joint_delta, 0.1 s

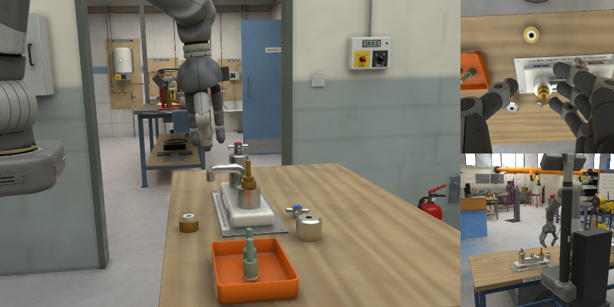R joints 41 8 24 116 -18 61 -108, 500 -131 216, 8 2 -100, 26 97 4, 57, tips 0 -41 176, 30 31 178, 0 40 178, -30 31 178. Torso joints 791. Camera 304 -1018 349, 27 95 -19, 96 -28 -3

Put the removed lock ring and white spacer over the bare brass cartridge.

R509507502555494465407499t500501500i500500500m500500500r500500500
